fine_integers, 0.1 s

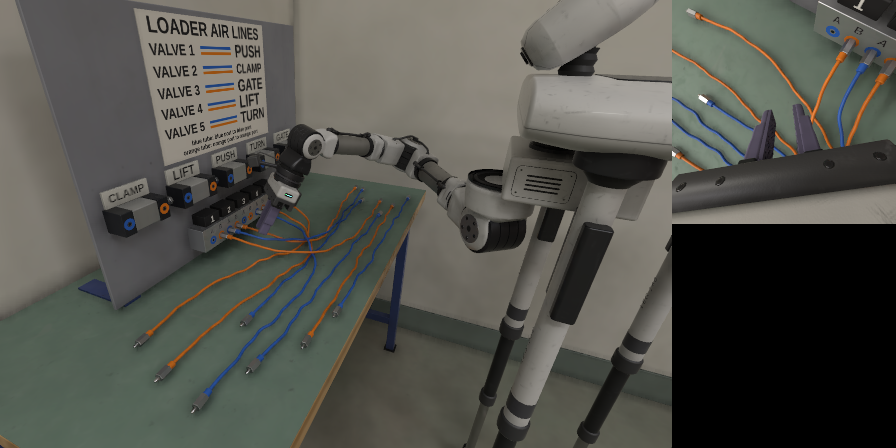R 732 135 127, 34 35 -87, 71 -71 -1, 22. Base. Camera 276 750 503, 36 -82 -44, -91 -41 2
73212,13527,12687,-26417,-10856,-6867,2242,0,0,0

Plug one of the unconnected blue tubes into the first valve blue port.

71487,17560,12618,-25127,-12848,-6557,2242,-7,-1,-1
